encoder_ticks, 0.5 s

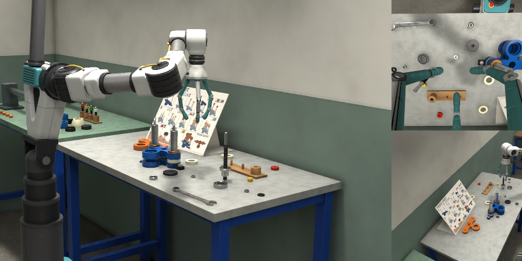R joints 110 69 -82 120 105 -106 -7, 492 -343 232, 1 0 -100, 49 87 0, 64, tips 0 -39 199, 33 19 199, -33 19 199. Torso joints 286. Base. Camera -815 -2115 644, 58 79 -21, 81 -59 1
3299,2838,1111,3414,3245,846,1963,64,0,-39,199,33,19,199,-33,19,199,286,0,0,2048

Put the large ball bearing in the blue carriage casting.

3255,2944,1121,3321,3169,831,1751,65,0,-38,200,34,19,199,-33,19,199,286,0,0,2048
